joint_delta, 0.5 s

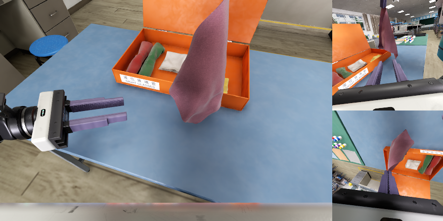R joints 150 5 -107 91 -64 105 -85, 414 -87 383, 42 -46 -78, 48 84 -25, 2. L joints 61 86 -90 130 -1 25 -117, 365 113 148, 31 -94 -18, -95 -31 0, 37. Torso joints 301. Base. Head 0 55. Camera 142 0 459, 57 0 -82, 0 -100 0

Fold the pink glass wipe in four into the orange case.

R501500500500500499500498 B500500500
